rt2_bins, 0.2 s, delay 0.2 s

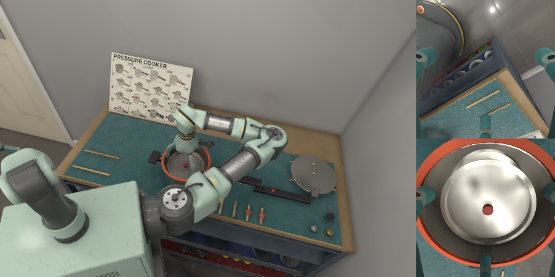R 342 -315 148, 1 -1 -100, -56 83 -2, 139, tips 0 -74 146, 72 41 144, -66 38 146. L 380 294 227, 0 0 -100, 57 82 0, 130, tips 0 73 147, 63 -36 147, -63 -37 147. Base. Camera -232 -177 976, 60 -23 -76, -28 -96 7

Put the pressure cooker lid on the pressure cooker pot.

0 128 128 128 128 128 128 208 128 152 126 99 111 120 157 111 120 128 128 128 128 128 128 21 128 128 128 128 128 128 128 128 128 128 128 128
